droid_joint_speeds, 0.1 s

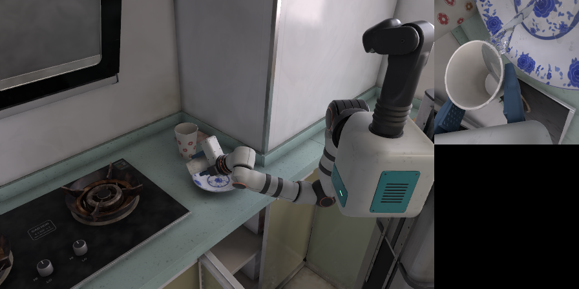R joints -2 1 112 -30 -67 -47, 467 -319 873, 64 -47 -61, -43 44 -79, 55. Torso joints 754. Camera 394 638 1620, 2 -83 -55, -100 -2 -1

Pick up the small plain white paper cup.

[-0.16, 0.09, 0.06, 0.03, 0.28, 0.35, 0.44, 0.000]
